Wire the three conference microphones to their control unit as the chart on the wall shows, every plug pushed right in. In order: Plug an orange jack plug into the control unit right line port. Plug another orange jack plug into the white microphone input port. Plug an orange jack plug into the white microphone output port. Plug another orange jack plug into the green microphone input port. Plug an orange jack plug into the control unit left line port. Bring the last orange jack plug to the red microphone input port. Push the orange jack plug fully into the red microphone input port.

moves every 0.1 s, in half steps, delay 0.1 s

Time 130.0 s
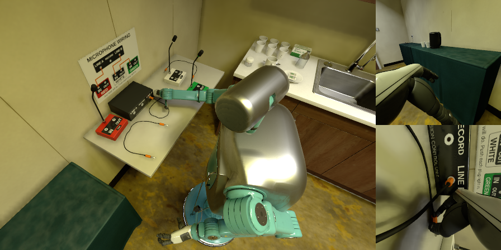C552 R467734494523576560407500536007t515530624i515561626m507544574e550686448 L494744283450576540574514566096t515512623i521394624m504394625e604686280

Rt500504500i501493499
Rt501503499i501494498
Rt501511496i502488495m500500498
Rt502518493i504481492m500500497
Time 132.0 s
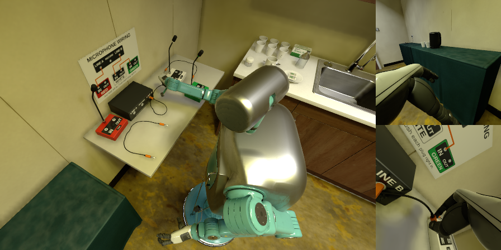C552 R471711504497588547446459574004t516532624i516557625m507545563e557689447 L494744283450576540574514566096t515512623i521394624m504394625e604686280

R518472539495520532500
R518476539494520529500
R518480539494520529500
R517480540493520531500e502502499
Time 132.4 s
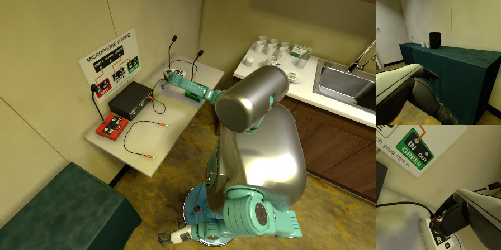C552 R474706512484588544468453582004t516532624i516557625m507545563e558690446 L494744283450576540574514566096t515512623i521394624m504394625e604686280

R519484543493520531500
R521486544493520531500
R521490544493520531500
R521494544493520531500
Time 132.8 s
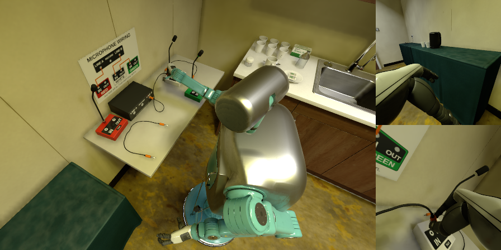C552 R477702521470585542491453588004t515532624i516557625m507545563e557690445 L494744283450576540574514566096t515512623i521394624m504394625e604686280

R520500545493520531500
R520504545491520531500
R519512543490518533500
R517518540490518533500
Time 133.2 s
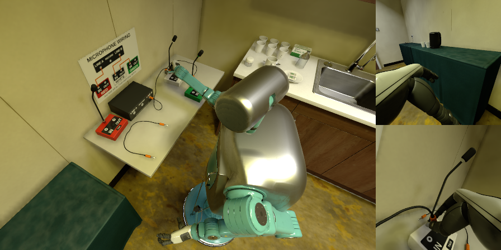C552 R481702531457580542514460591004t515532624i516557625m507545563e555691444 L494744283450576540574514566096t515512623i521394624m504394625e604686280

R517528536491518531500
R515534527491518531500e486504490
R510536515490518533500e486508485
R506530508491518531500
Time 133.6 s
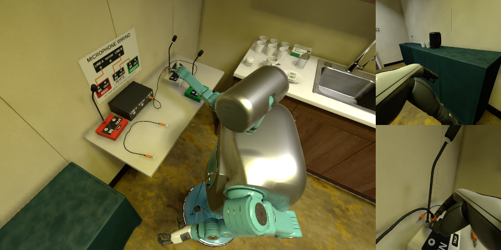C552 R484708538444571542533472590004t515532624i516557625m507545563e552692442 L494744283450576540574514566096t515512623i521394624m504394625e604686280

R501524502491514522500
R501514502496508515500
R502506501498504506500
R502502501499502502500
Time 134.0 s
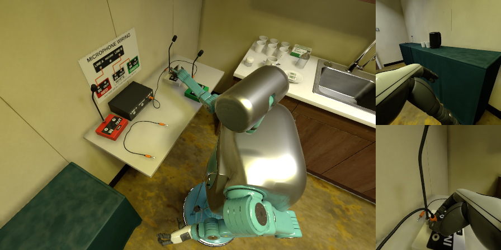C552 R484712538437565544544483588004t515532624i516557625m507545563e549693439 L494744283450576540574514566096t515512623i521394624m504394625e604686280

hold
hold
hold
hold
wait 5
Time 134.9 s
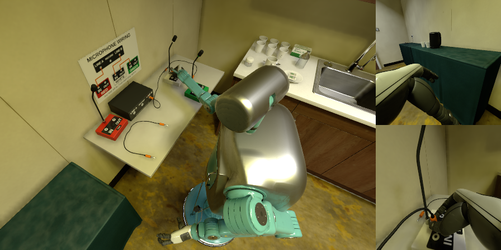C552 R484712538437565544544483588004t515532624i516557625m507545563e549693439 L494744283450576540574514566096t515512623i521394624m504394625e604686280

hold
hold
hold
Rt503509497
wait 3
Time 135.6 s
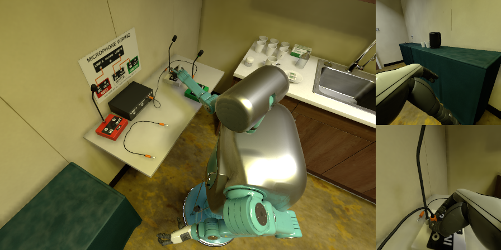C552 R484712538437565544544483588004t516532624i516557625m507545563e549693439 L494744283450576540574514566096t515512623i521394624m504394625e604686280

hold
hold
hold
hold
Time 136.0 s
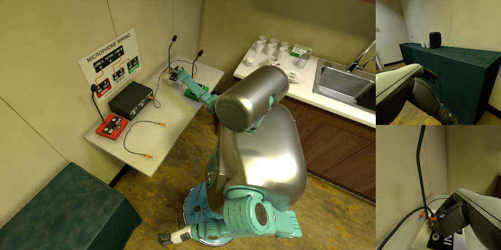C552 R484712538437565544544483588004t516532624i516557625m507545563e549693439 L494744283450576540574514566096t515512623i521394624m504394625e604686280

hold
hold
hold
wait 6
Rt500509498
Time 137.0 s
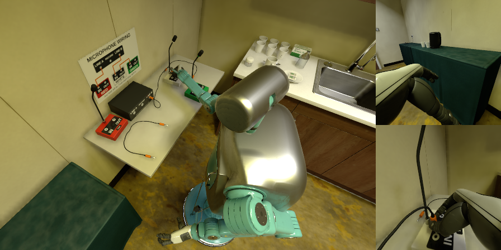C552 R484712538437565544544483588004t516532624i516557625m507545563e549693439 L494744283450576540574514566096t515512623i521394624m504394625e604686280

hold
hold
hold
hold
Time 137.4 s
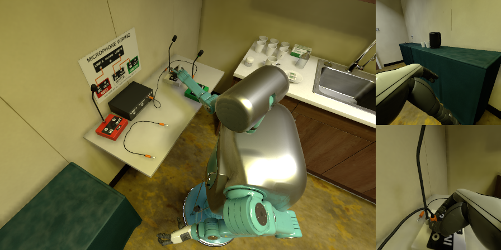C552 R484712538437565544544483588004t515532624i516557626m507545563e549693439 L494744283450576540574514566096t515512623i521394624m504394625e604686280

R500504500493500510500
R502508499488500519500
R502508499491500516500
R500508500
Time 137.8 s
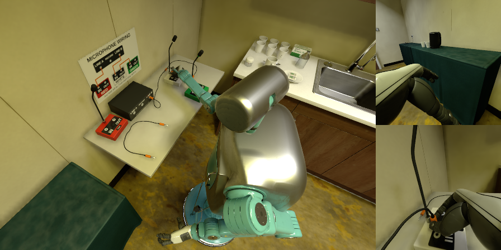C552 R484713538432561540546492589004t515532624i516557626m507545563e550693439 L494744283450576540574514566096t515512623i521394624m504394625e604686280

R500510500
R500512500
R500512500
R500512500
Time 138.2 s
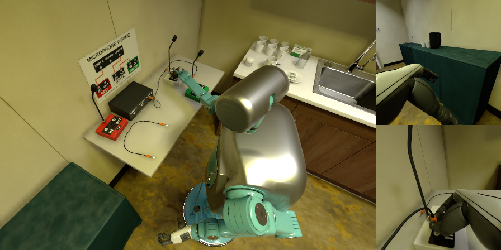C552 R484716538431561540545493589004t515532624i516557626m507545563e549693439 L494744283450576540574514566096t515512623i521394624m504394625e604686280

hold
hold
hold
R500504500t503513496i502489496
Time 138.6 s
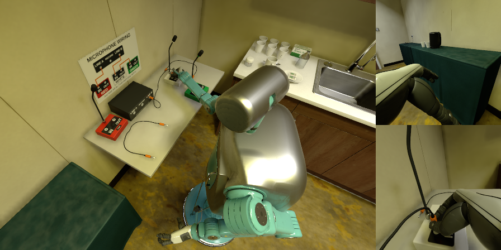C552 R484716538431561540546493589004t515532624i516557626m507545563e549694438 L494744283450576540574514566096t515512623i521394624m504394625e604686280

R500508500t503514496i502488496
R500514500t502515495i502487495
R500518500
R500524500t501517494i503484494
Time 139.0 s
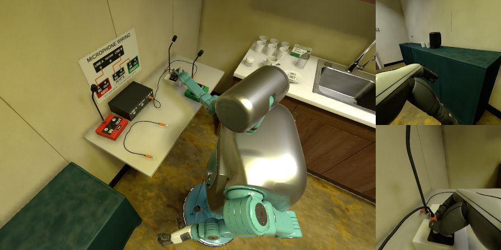C552 R484718538431560540546493589003t517533624i516557625m507545563e549694438 L494744283450576540574514566096t515512623i521394624m504394625e604686280

R500526500t502520493i504481492
R500528500t502523491i504478490
R500532500t501525490i503474488
R498534499t499528488i501472486
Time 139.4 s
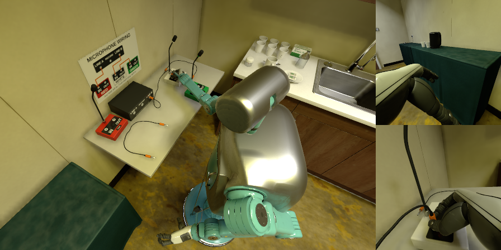C552 R484721538431560541546492589002t518534624i516557625m507545563e548694438 L494744283450576540574514566096t515512623i521394624m504394625e604686280

R498532499t500529487i504471485
R498526499
Ri505472486
R500524500
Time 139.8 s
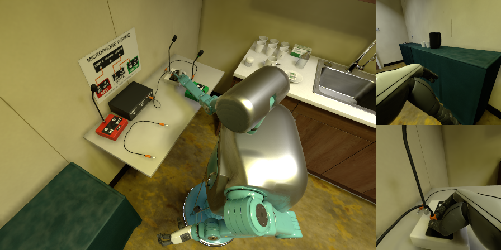C552 R484722538431559541546492589002t518534624i517557625m507545563e548694438 L494744283450576540574514566096t515512623i521394624m504394625e604686280

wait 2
R498518499t500515495i502485494
R498510499t499500500i500499500
R498506499t500499500i500501500
R498502499t500499500i500501500
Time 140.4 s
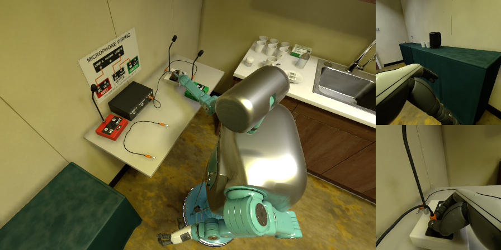C552 R484723538431560540546492589005t519532624i516558626m507545563e548694438 L494744283450576540574514566096t515512623i521394624m504394625e604686280

R498496499t500498500i500501500
R500494500t500498500i500502500
R502494499t498492500i499510499m500499504
R507494496t498489500i499514499
